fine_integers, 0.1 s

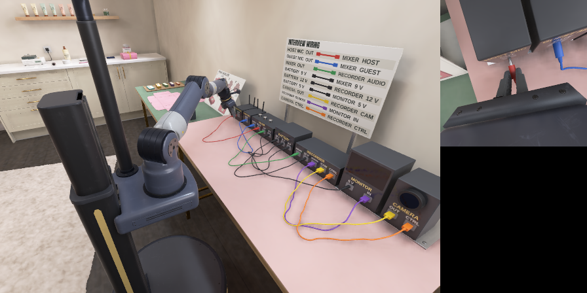R 632 480 878, 40 1 -92, 1 -100 0, 12. Base. Camera -41 -687 1429, 38 77 -51, 89 -45 -1
63170,48031,87845,-30691,-137,-6416,1206,0,0,0

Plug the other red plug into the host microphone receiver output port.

64285,48120,87839,-30593,-139,-6534,0,0,-1,0
